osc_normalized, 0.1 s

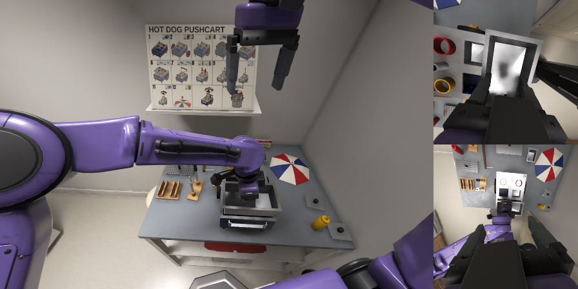R 418 -162 539, 0 0 -100, 0 -100 0, 94. L 338 -174 202, -6 -20 -98, -97 26 0, 61. Base. Head -12 43. Camera 131 -19 655, 71 -15 -68, -21 -98 0

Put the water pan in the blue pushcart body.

[0.000, 0.000, 0.000, 0.000, 0.000, 0.000, -1.00, 0.000, 0.000, 0.000, 0.000, 0.000, 0.000, -0.48, 0.000, 0.000, 0.000, 0.000, 0.000]
